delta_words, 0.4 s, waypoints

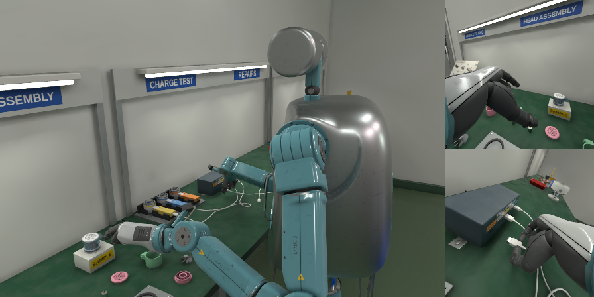R 9 630 1501, -27 94 22, 53 -4 84, 4, tips 19 33 106, 19 60 108, 7 45 64. L -257 450 764, -46 62 64, 89 39 26, 57, tips 15 3 125, 15 -96 125, 7 -44 74. Base. Camera 656, -1 26 96, 100 2 0

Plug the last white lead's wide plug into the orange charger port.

R left 12 away 6 tipaway 0 close 4t500502499i501495497m500500500 L open 1t500500500i500500500m500500500
